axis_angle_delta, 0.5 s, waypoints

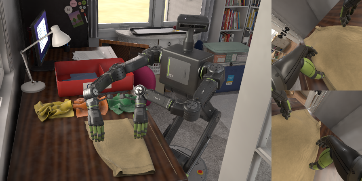R 666 -79 57, 0 4 -100, 46 89 3, 75, tips 14 2 124, 21 92 126, 4 92 125, -13 92 122, -28 92 108. L 502 37 53, 3 0 -100, -72 -69 -2, 75, tips 15 -2 124, 21 -92 125, 4 -92 125, -12 -93 122, -28 -94 107. Base. Camera 1470 871 956, -67 -59 -45, -68 73 5

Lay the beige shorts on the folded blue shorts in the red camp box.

right position: -0.2 0.1 -3.6; gripper: 7.5; thumb: 0.0 0.0 0.0; index: 0.0 0.0 0.0; middle: 0.0 0.0 0.0; ring: 0.0 0.0 0.0; little: 0.0 0.2 -0.1
left position: 0.4 -0.2 -3.5; gripper: 7.5; thumb: 0.0 0.0 0.0; index: 0.0 0.0 0.0; middle: 0.0 0.1 0.0; ring: 0.0 0.0 0.0; little: 0.0 -0.1 0.0
base: 0.0 0.0 0.0
